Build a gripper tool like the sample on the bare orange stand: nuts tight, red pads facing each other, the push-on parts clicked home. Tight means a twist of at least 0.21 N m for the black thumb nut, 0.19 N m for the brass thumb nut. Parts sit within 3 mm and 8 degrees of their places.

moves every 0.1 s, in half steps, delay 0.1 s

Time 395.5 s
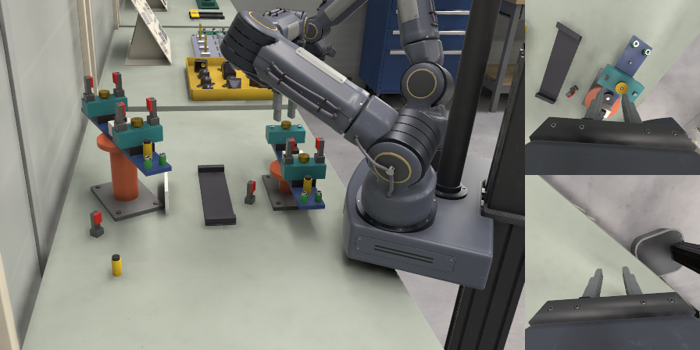C527 R539643646500600500581500441036e588528620 L518628583500600500578500563033e497563510

L460498391500436500500e497470387
L458502387500436500500e509470381
L459502389500440500500e520470386
L455502387498440499500e530470389
L453502390498440499500e537472396
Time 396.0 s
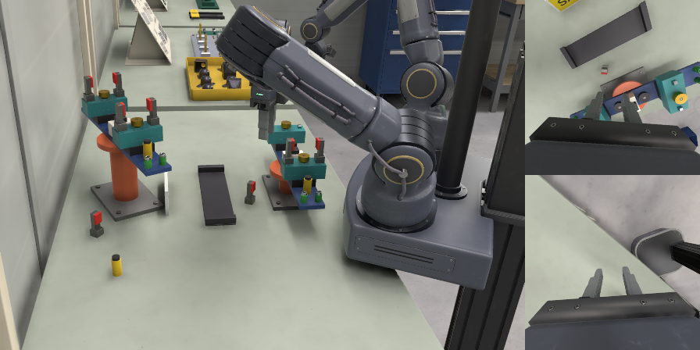C527 R539643646500600500581500441036e588528620 L506628553500600500529500596033e498555479

L448504394500438500500e545474407
L442502395500438500500e550476416
L438502397498438499500e550480430
L434502404497438500500e545484444
L427504409499440502500e536490457
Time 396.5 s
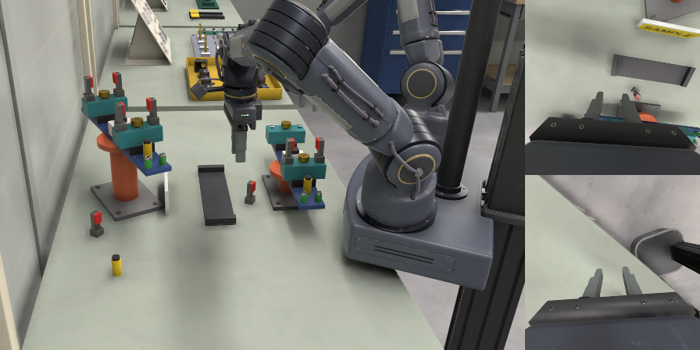C527 R539643646500600500581500441036e588529620 L491629524501600500471500596033e511547454

L423504411500440500500e527494465
L418502415500438500500e516502474
L416502421499440502500e504508483
L412504420499438502500e494516488
L410506423499436502500
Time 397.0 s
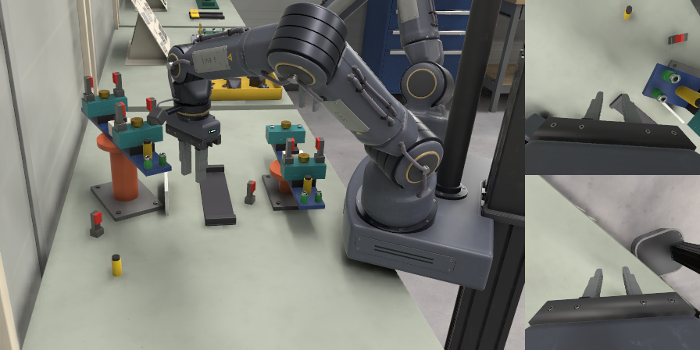C527 R539643646500600500581500441036e588528620 L469630501500600501423500564033e518547445

L409512428499432502500
L410522431500428500500
L416536435500424500500
L424550441499422502500
L441568455499430502500e458552504
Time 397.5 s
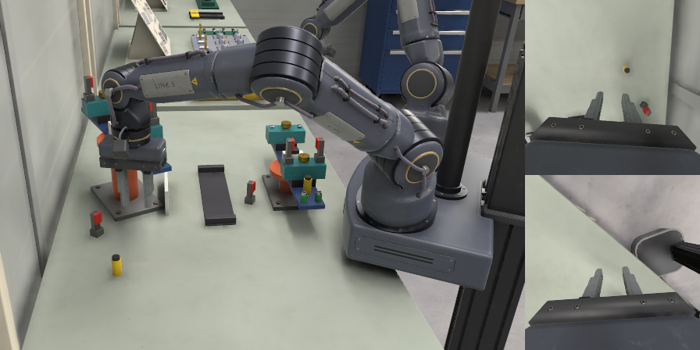C527 R539643646500600500581500441036e588528620 L444637482501600501400501501033e511554445

L458578470499440502500e460554504
L477574484499456502500e472544505
L492556497499472502500
L500532500499486502500
L502514501
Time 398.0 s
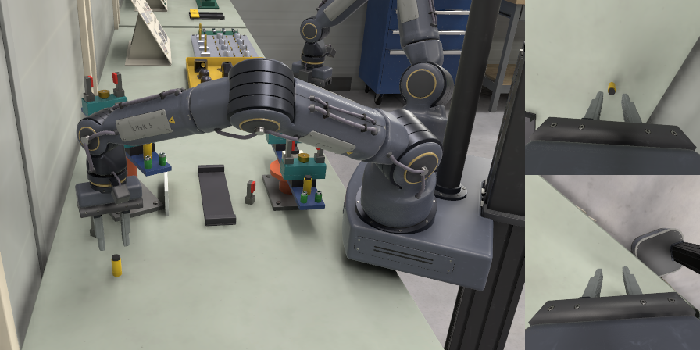C527 R539643646500600500581500441036e588529620 L436655476500600500409500459033e503566446

L502504501
hold
hold
L503498500
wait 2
L502498501
L503498502
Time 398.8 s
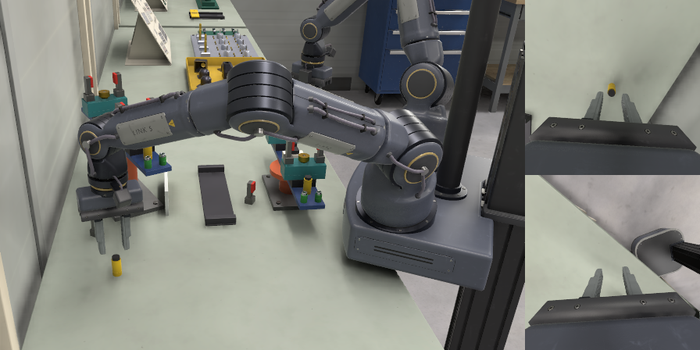C527 R539643646500600500581500441036e588529620 L436656476500600500409500459033e502567446

hold
hold
hold
L503512500
L504524501
L506526502
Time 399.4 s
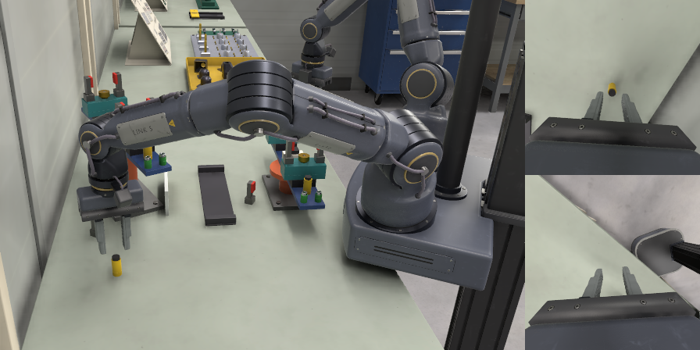C527 R539643646500600500581500441036e588529620 L436657476500600500409500459033e502567446

L504518501
L504508501
hold
L503498500
L501498498500500500467
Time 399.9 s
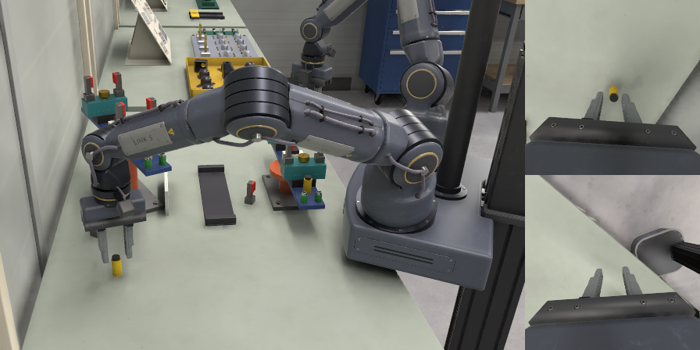C527 R539643646500600500581500441036e588529620 L437661476500600500409500459033e501569446

hold
hold
hold
hold
hold
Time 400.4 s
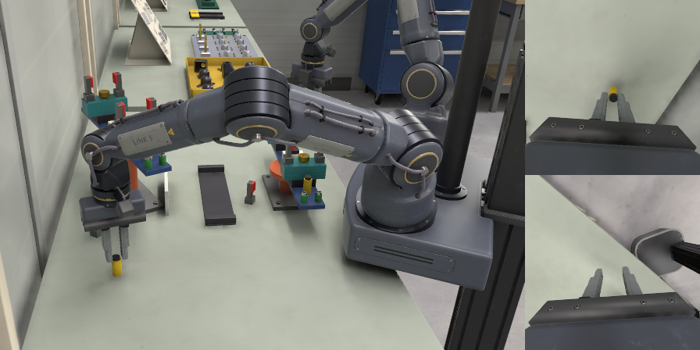C527 R539643646500600500581500441036e588529620 L437661476500600500409500459014e501569446

hold
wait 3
L507470505
L512440511
L530426526
L549428542
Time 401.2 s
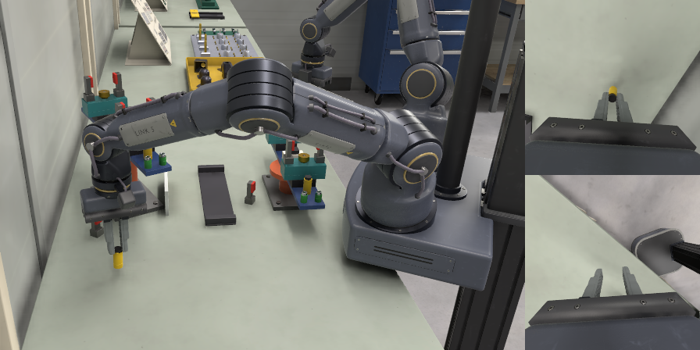C527 R539643646500600500581500441036e588529620 L438655477500600500409500459013e503565446

L562434554e532448503
L570444560
L572454561
L574462565
L576466566
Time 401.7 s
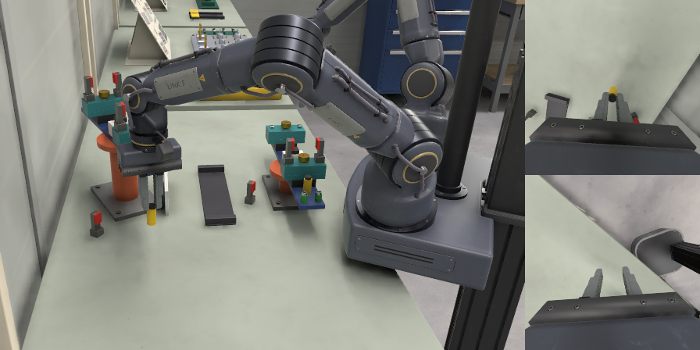C527 R539643646500600500581500441036e588528620 L454639491499600500409499459013e512550448

L576468569
L575470571
L575472571e515478520
L571472573e507484522
L567470575
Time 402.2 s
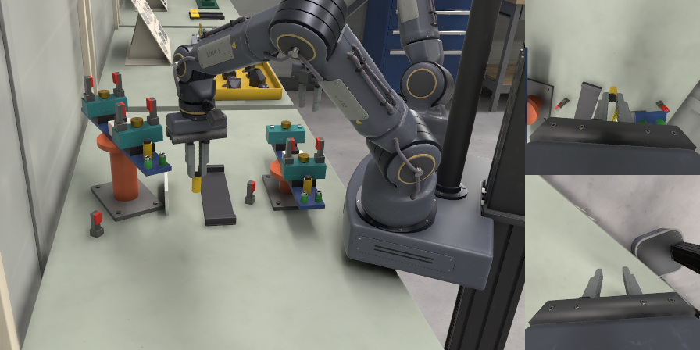C527 R539643646500600500581500441036e588528620 L474631511500600499409499459013e519540454

L566470579
L564472580
L561470583
L556470584
L552470589e474506553
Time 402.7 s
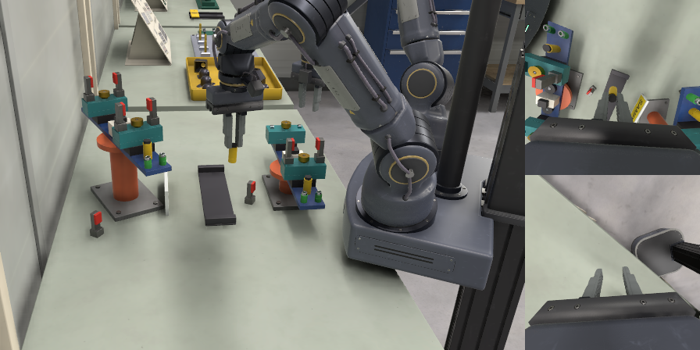C527 R539643646500600500581500441036e588528620 L491623532500600499409499459013e518537465

L549472589
L545472589
L543472592
L540472592
L536474594503500500500
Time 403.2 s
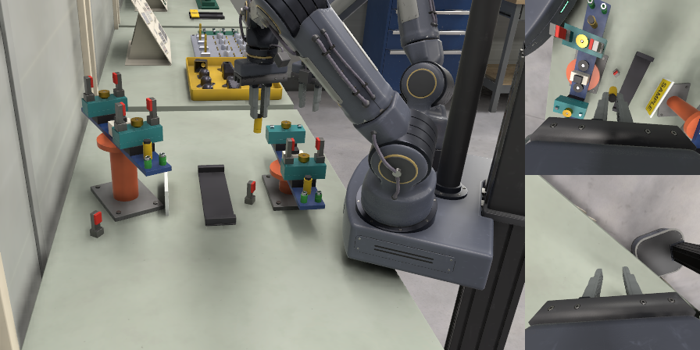C527 R539643646500600500581500441036e588528620 L503616557500600499409500459013e512538482

L535478596e490520586
L535486596e494524591
L534498598e500526596
L533514595e506530595
L531538584e507536586
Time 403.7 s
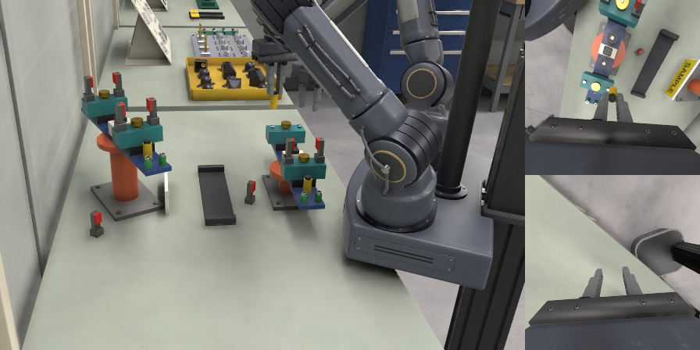C527 R539643646500600500581500441036e588528620 L513611584501600500409500459013e511543507

L527560573e505542580
L517574549e498540558
L511580530e492538539
L505570513e490532525
L503554502e491524513
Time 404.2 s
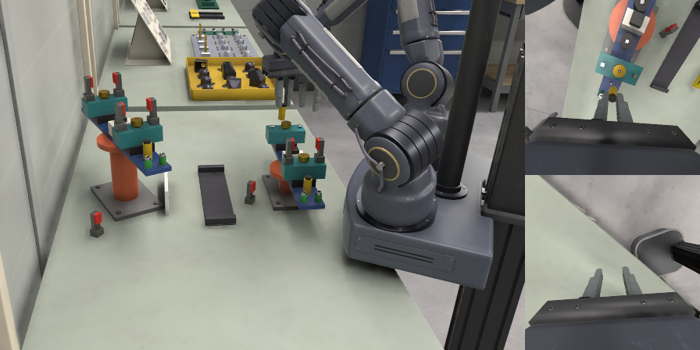C527 R539643646500600500581500441036e588528620 L518628602500600500409500459013e511554526

L502534497
L501520496
L500510497
L500506497
hold
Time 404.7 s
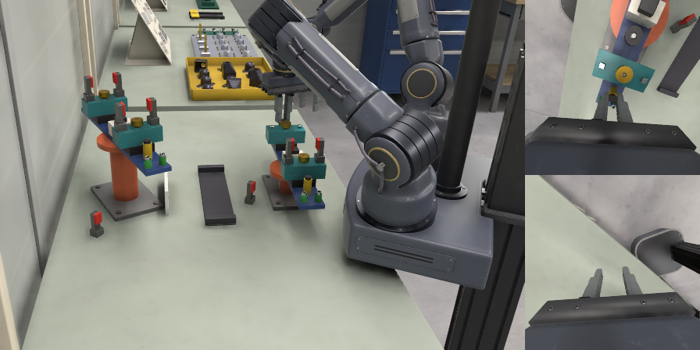C527 R539643646500600500581500441036e588528620 L519637603500600500409500459013e510557528

hold
hold
hold
hold
hold
L501500496
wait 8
L501502498
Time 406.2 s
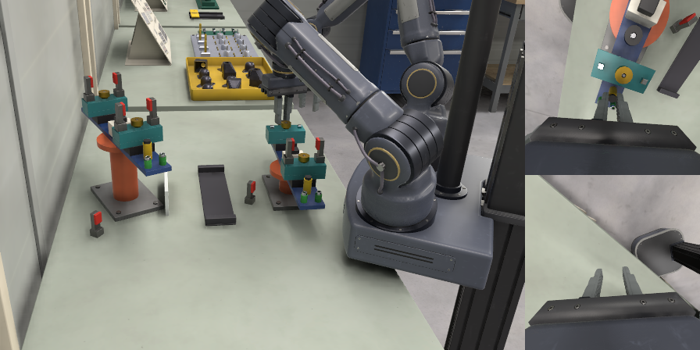C527 R539643646500600500581500441036e588528620 L518638602500600500409500459013e509557527

L504506498
L504508498
L501508498
hold
hold
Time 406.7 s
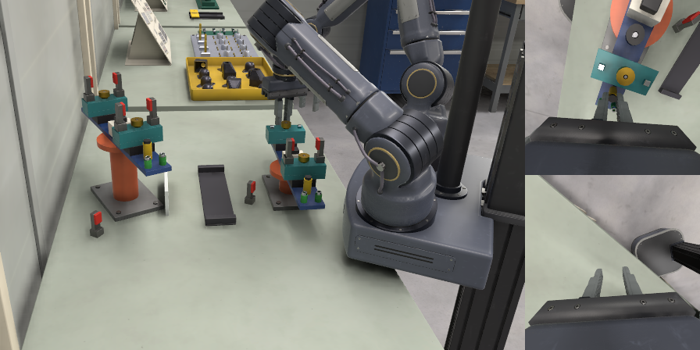C527 R539643646500600500581500441036e588528620 L519640603500600500409500459013e509558528

hold
L501506496
L501514496
L501516498
L501520498
L502520497
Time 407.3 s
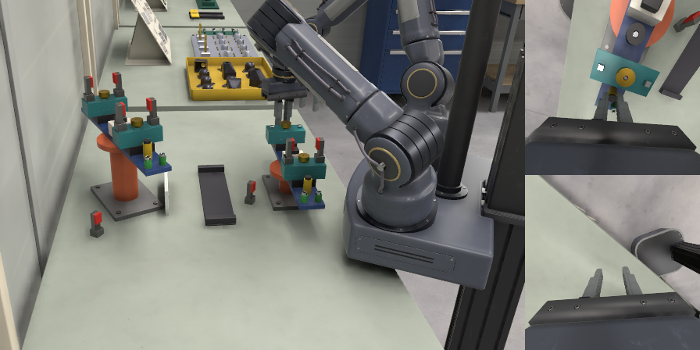C527 R539643646500600500581500441036e588528620 L519641603500600501409500459013e509558528

L502516497
L502506497
L502496497
L502494497
hold
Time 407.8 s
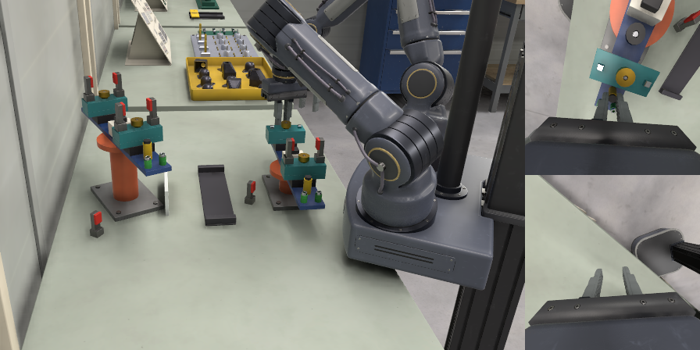C527 R539643646500600500581500441036e588529620 L518641603500600500409500459013e509558528

hold
hold
L502498497
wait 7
L501498498500500500510
L501498498500500500509
hold
hold
hold
hold
